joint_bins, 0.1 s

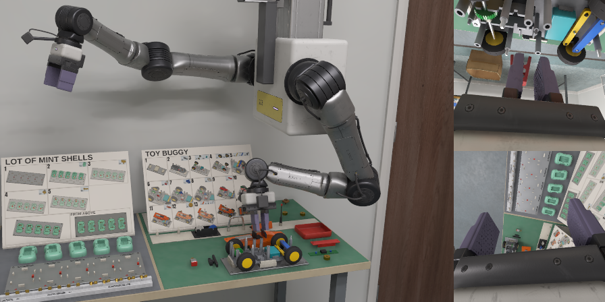R joints 92 -4 -55 43 58 -98 20, 704 20 1334, 29 11 -95, 34 -94 0, 94. L joints -36 -7 -34 130 -46 -106 -76, 144 109 900, 1 37 -93, -100 3 0, 18. Torso joints 486. Base. Camera 659 1392 1496, -29 -92 -25, -96 29 2

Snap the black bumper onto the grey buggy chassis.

129 127 128 127 128 128 127 255 140 127 135 123 145 127 126 48 128 128 128 128
